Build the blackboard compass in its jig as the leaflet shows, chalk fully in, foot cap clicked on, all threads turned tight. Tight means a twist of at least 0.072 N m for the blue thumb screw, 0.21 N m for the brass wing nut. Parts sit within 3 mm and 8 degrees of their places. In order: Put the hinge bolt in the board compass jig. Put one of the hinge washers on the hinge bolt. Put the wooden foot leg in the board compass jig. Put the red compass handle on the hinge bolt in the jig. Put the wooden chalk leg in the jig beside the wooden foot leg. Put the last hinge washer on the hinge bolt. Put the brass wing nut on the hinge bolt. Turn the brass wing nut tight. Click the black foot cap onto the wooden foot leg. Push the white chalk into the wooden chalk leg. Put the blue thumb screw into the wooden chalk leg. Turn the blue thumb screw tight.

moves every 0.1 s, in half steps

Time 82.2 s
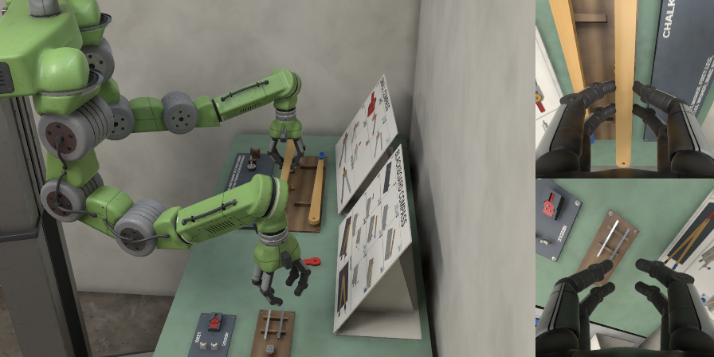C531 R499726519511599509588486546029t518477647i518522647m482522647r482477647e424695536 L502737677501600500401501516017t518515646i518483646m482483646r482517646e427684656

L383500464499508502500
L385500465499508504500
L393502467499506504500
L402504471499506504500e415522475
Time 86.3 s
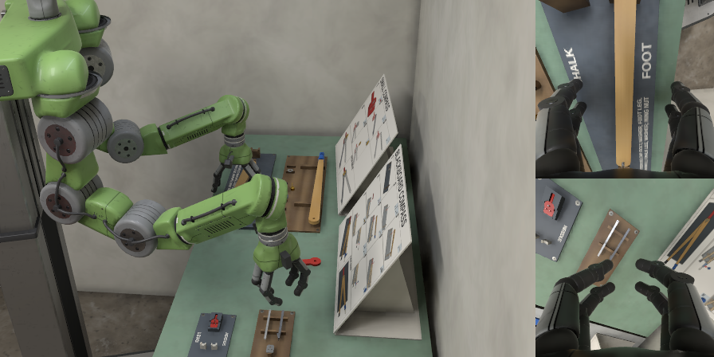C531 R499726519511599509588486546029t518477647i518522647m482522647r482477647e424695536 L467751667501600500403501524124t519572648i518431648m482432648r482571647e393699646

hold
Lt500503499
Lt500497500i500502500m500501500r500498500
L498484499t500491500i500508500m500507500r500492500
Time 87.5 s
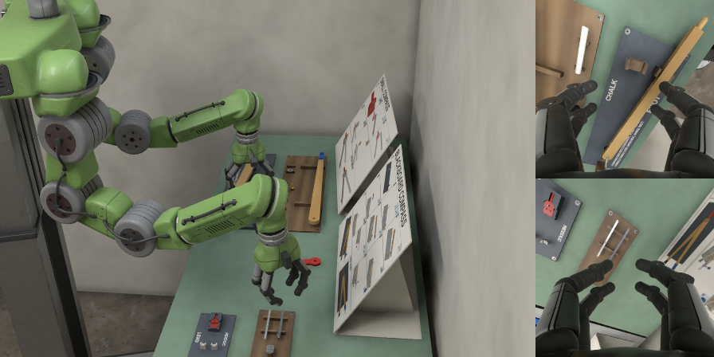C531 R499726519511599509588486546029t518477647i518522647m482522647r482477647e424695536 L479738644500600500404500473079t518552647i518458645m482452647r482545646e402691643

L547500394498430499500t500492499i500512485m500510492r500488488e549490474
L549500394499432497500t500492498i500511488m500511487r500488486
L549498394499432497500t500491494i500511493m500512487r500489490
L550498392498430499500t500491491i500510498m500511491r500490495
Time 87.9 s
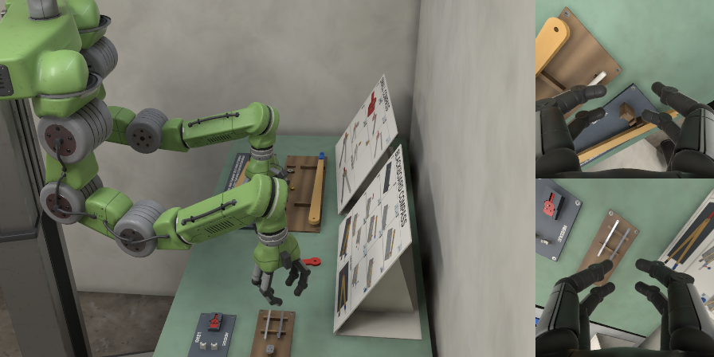C531 R499726519511599509588486546029t518477647i518522647m482522647r482477647e424695536 L489739622499600500428500431053t518541643i518472631m482468633r482530632e412687637

L549498394498430499500t500490487i500506499m500511495r500491498
L551500395501430498500t500489489i500504499m500508498r500494499
L549500394499432497500t500490493
L549498394499432497500t500493497i500501500e563468446
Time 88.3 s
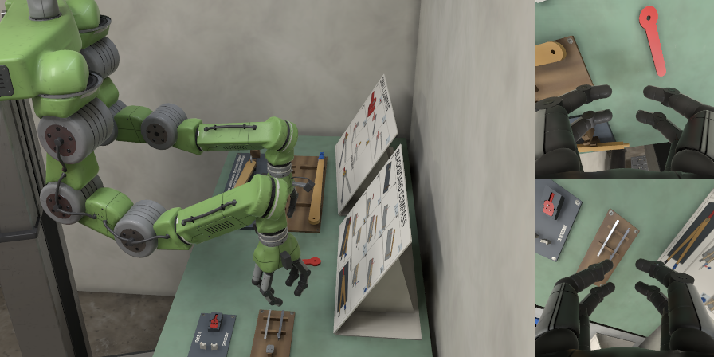C531 R499726519511599509588486546029t518477647i518522647m482522647r482477647e424695536 L498739602498600501463500407037t518529631i518477630m482476630r482523631e425679627

L548500398499432497500t500494499
L541518419499446496500t500498501
L527542446499464496500t500497500
L511556474499480497500t500498500
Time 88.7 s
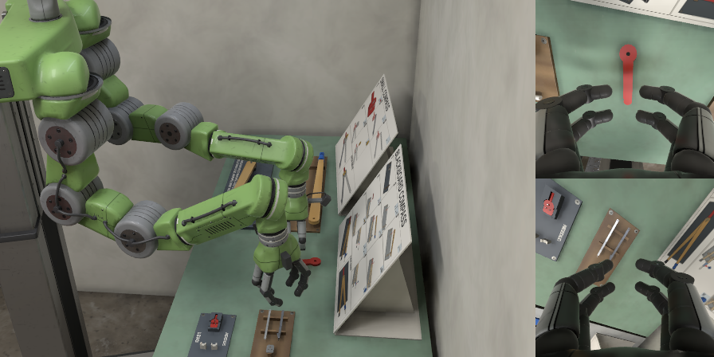C531 R499726519511599509588486546029t518477647i518522647m482522647r482477647e424695536 L506745584498600501502501400031t518524631i518477630m482477630r482523630e436674617

L503550492
L499532502
L499512504
hold
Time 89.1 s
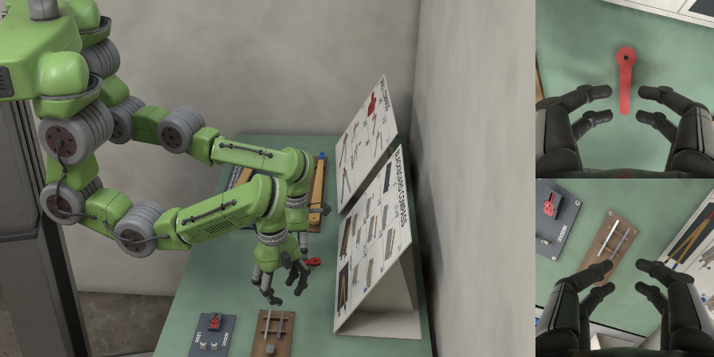C531 R499726519511599509588486546029t518477647i518522647m482522647r482477647e424695536 L506750584499600500504500400030t518523630i518477630m482477630r482523630e437677616

hold
hold
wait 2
L499498504
hold
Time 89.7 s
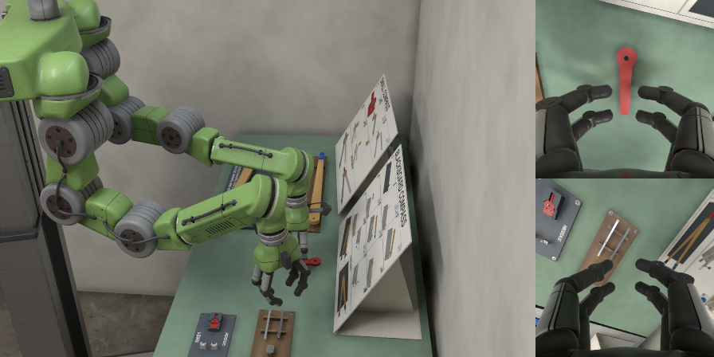C531 R499726519511599509588486546029t518477647i518522647m482522647r482477647e424695536 L507750584499600500504500400030t518523630i518477630m482477630r482523630e437677616

hold
hold
L496514501
L496530501498500499500
L496540501
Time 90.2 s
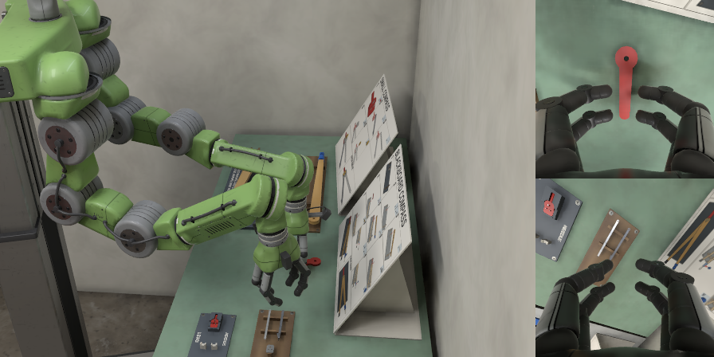C531 R499726519511599509588486546029t518477647i518522647m482522647r482477647e424695536 L506754584499600500504500400030t518523630i518477630m482477630r482523630e437678616

L497536501499500497500
L496530501
L496522501
L497510501
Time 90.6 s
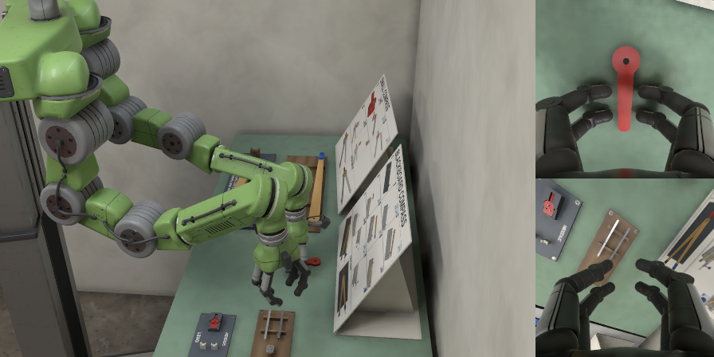C531 R499726519511599509588486546029t518477647i518522647m482522647r482477647e424695536 L506760584500600500504500400030t518523630i518477630m482477630r482523630e437681616

hold
hold
Lt500496500i500505500m500505500r500495500
hold
Lt500496500
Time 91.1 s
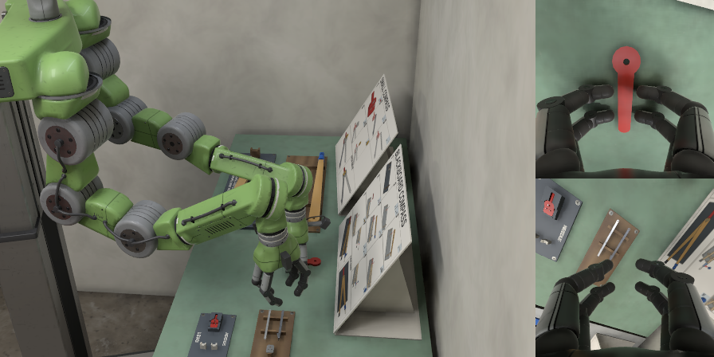C531 R499726519511599509588486546029t518477647i518522647m482522647r482477647e424695536 L506760584500600500504500400024t518520630i518480630m482480630r482520630e437681616

Lt500497500i500505500m500505500r500495500
Li500505500r500495500
Lt500497500m500504500
Lt500497500i500505500m500504500r500495500
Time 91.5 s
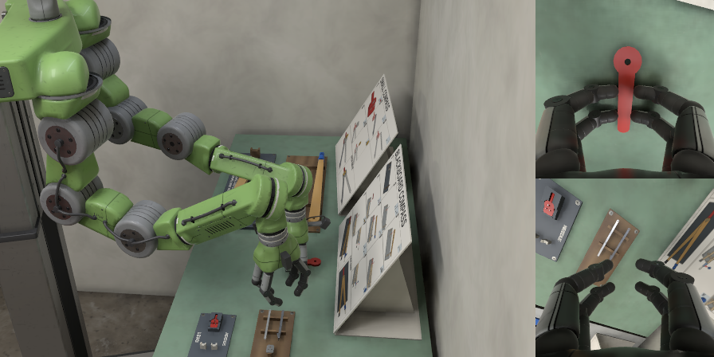C531 R499726519511599509588486546029t518477647i518522647m482522647r482477647e424695536 L506760584500600500504500400016t518517630i518485630m482484630r482515630e437681616

Lt500496500i500500501m500499500r500501500
Lt500497498i500506497m500506497r500494497
Lt500493495i500513492m500513492r500487492
Lt500490493i500518488m500519489r500481489
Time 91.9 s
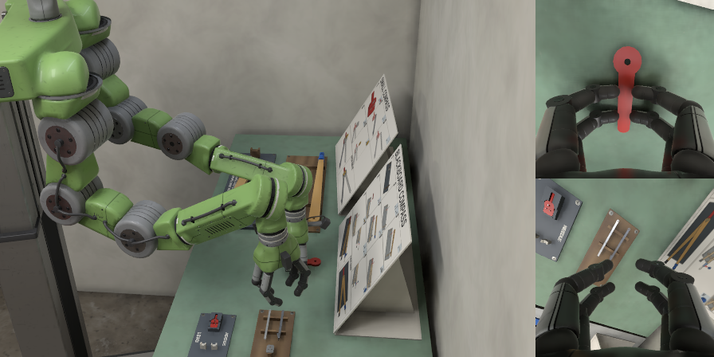C531 R499726519511599509588486546029t518477647i518522647m482522647r482477647e424695536 L506760584500600500504500400013t518515630i518486630m482485630r482514630e437681616

Lm500517490
Lr500482490
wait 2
L497492501
L497482501
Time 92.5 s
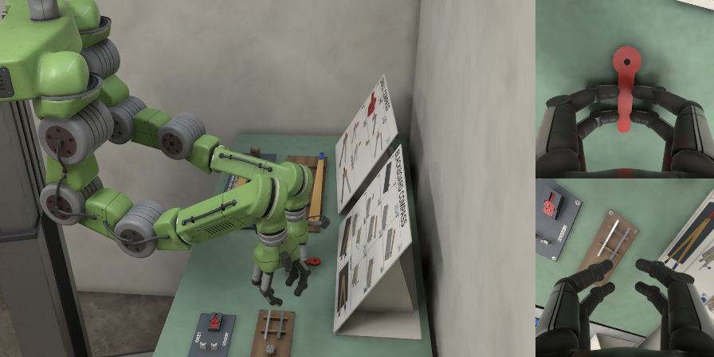C531 R499726519511599509588486546029t518477647i518522647m482522647r482477647e424695536 L506760584500600500504500400013t519515630i518486630m482486630r482514630e437681616

L497466501
L497452501
L497438501
L497428508500502500500
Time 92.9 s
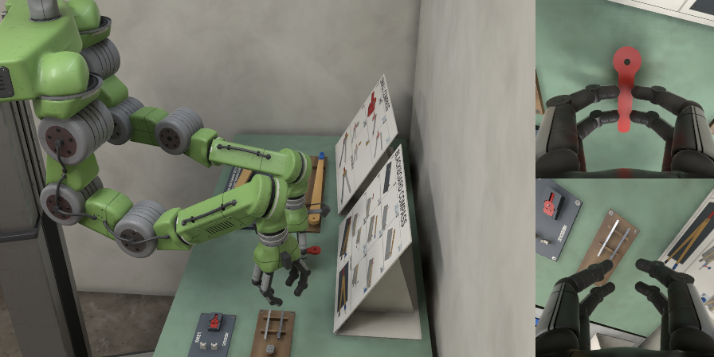C531 R499726519511599509588486546029t518477647i518522647m482522647r482477647e424695536 L506749584501600499504499400013t519515630i518486630m482486630r482514630e436678617

L492434531500510500500
L486450561499520502500
L478474590499532502500
L474490612501542503500
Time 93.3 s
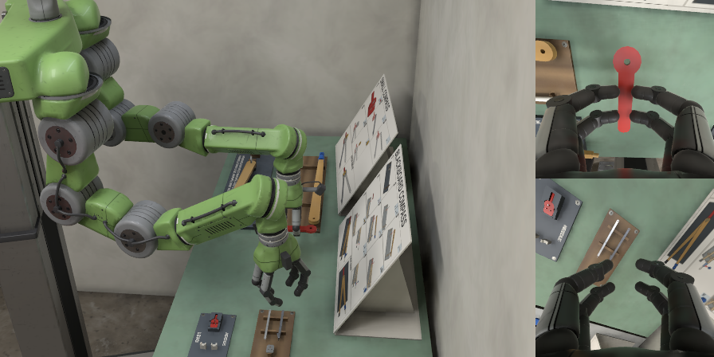C531 R499726519511599509588486546029t518477647i518522647m482522647r482477647e424695536 L503741597501600499487499401013t519515630i518486630m482486630r482515630e431676623

L470500623502546501500
L472500624502546501500
L470502623502546501500
L470502623501546503500
